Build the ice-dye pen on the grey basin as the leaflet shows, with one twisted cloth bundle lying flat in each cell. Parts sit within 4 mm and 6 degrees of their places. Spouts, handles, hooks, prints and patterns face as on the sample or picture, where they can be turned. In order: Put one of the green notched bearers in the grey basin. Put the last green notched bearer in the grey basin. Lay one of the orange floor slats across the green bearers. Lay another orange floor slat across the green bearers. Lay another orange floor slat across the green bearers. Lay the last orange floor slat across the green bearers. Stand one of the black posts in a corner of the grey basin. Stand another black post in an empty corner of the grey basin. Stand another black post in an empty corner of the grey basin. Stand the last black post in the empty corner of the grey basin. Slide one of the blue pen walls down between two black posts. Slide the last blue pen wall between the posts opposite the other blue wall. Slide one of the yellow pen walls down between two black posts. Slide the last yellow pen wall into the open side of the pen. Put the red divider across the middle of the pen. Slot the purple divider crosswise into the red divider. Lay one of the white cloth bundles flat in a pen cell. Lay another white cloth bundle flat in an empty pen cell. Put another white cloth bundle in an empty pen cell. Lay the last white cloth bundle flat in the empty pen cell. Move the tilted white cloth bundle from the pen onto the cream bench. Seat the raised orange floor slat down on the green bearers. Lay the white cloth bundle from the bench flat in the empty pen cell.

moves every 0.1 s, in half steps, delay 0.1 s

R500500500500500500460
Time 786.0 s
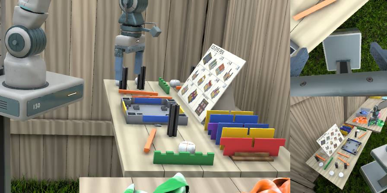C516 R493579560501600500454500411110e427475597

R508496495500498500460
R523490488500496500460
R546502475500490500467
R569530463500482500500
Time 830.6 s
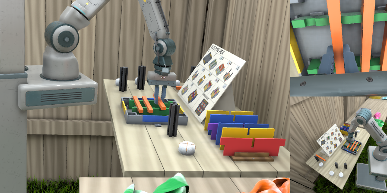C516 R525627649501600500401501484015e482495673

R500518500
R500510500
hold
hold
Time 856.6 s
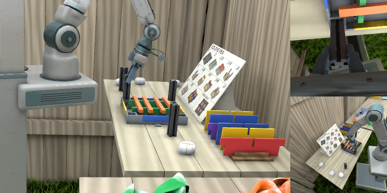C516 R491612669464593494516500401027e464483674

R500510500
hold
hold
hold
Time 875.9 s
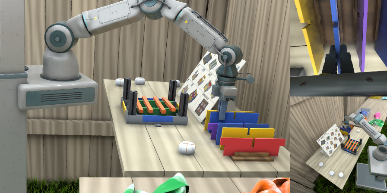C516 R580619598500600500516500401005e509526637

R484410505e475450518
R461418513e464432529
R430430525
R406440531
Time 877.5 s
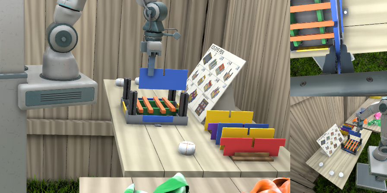C516 R511591620501600500516500401005e453475651

hold
hold
hold
R500508500
R500518502
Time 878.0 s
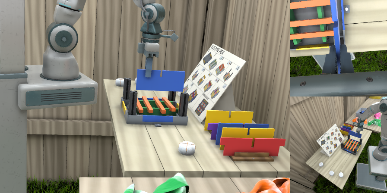C516 R510592620501600500515500401005e452475651

R500530502
R500540500
R500550498
R500558500
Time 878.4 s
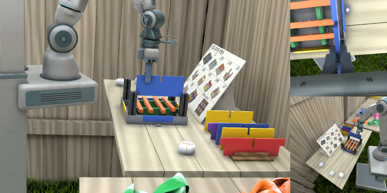C516 R510599621501600500515500401005e456476651

R500558500
R500556500
R500548500
R498542500
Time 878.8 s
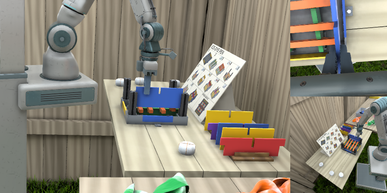C516 R510610621501600500516500401005e466481651

R498530500
R500520500e518512501
R502510500
hold
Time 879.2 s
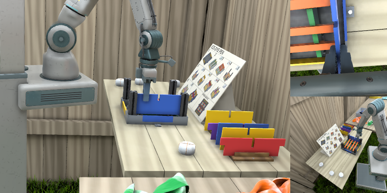C516 R510616621501600500515500401005e472484650

hold
R500500500500500500517
hold
hold
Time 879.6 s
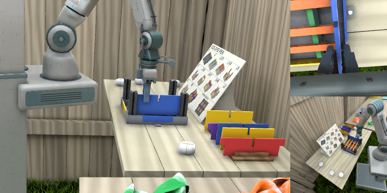C516 R510616621501600500516499401023e472484651

hold
R500494500
R500474500
R500448500
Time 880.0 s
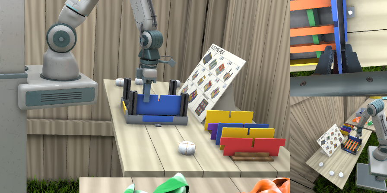C516 R510616621501600500516499401022e472484651

R506430496
R517428489500500500504
R550444468
R583462450
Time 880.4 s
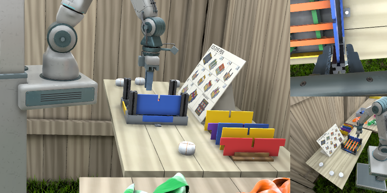C516 R513602619501600500516499401026e463479652

R608482434
R615492430
R615500430
R617506428
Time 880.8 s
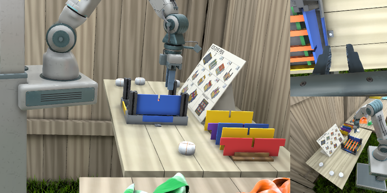C516 R533598606500600500516500401026e475485649

R617510428e590578464
R617512428
R617516430
R615520430
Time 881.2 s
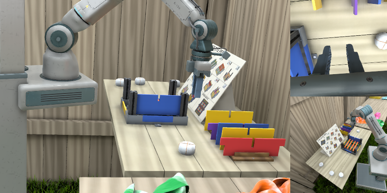C516 R556600592500600500516500401026e492500642

R609528430
R604534434
R581540450
R556540466502500500500
